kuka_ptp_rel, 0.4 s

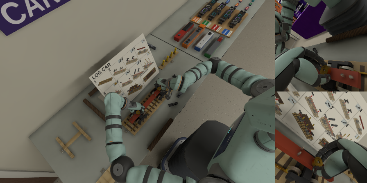R joints 61 40 -52 120 74 -128 127, 491 -97 933, 7 0 -100, 98 -16 7, 16, tips 11 25 103, 20 55 104, 5 54 104. L joints 74 42 -56 73 151 -110 -50, 494 101 933, -4 -6 -100, 64 76 -8, 17, tips 13 -25 104, 20 -55 105, 5 -53 105. Torso joints 235. Base. Camera 269 315 1711, 35 -35 -87, -76 -65 -4

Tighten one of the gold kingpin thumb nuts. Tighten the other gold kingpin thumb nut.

R: PTP_REL {A1 2.03, A2 -2.37, A3 -1.65, A4 -2.43, A5 7.72, A6 -10.95, A7 15.92}
R: GRIP(1.7)
R: SET_index({index_x -0.1, index_y -1.6, index_z 0.5})
L: PTP_REL {A1 3.32, A2 -3.81, A3 -2.76, A4 -6.12, A5 6.41, A6 -11.06, A7 -4.36}
L: GRIP(1.8)
